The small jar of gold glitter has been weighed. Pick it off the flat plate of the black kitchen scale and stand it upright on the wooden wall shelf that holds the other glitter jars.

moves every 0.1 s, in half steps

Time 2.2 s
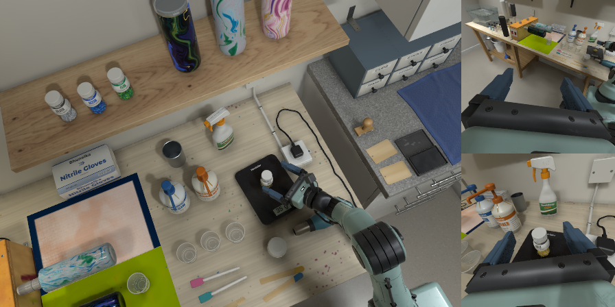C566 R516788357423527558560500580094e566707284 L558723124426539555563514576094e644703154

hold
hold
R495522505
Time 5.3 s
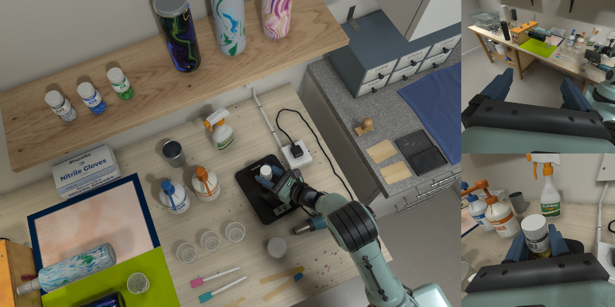C566 R507791362423527558560500580041e554707297 L558709124426538555563514576094e643691154

R502456502e471454508 L500456500e495444505
R505472503e470468512 L502472500e495454505
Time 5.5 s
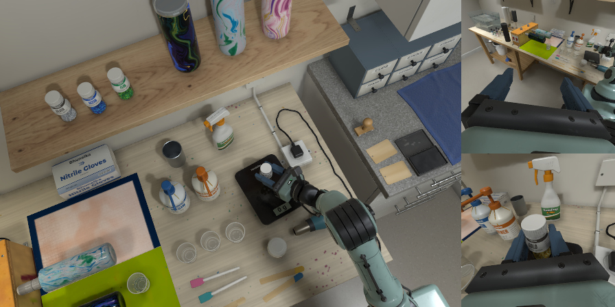C566 R507787363423527558560500580041e552703297 L558705124426538555563514576094e643687154

R507488503e478484511 L502490502
hold
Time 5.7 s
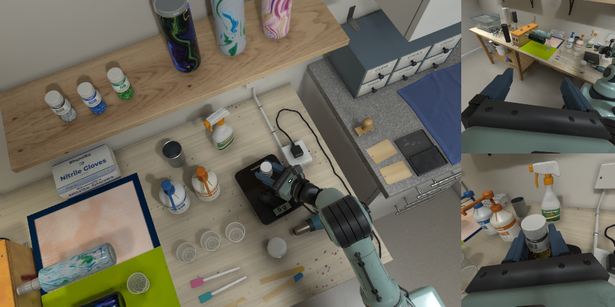C566 R507785363423528558560500580041e549701298 L558704124426538555563514576094e643683155

hold
R504498501500500500500 L506498501
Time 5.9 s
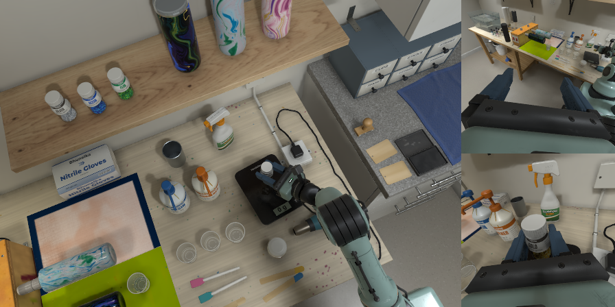C566 R508785363423528558560500580041e549701298 L558704124426539555563513576094e643683155

hold
hold
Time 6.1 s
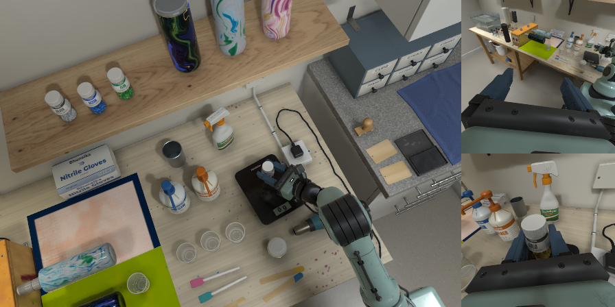C566 R508785363423528558560500580041e549701298 L559704124426538555563514576094e643683155

R492474502
R493446505500504500500
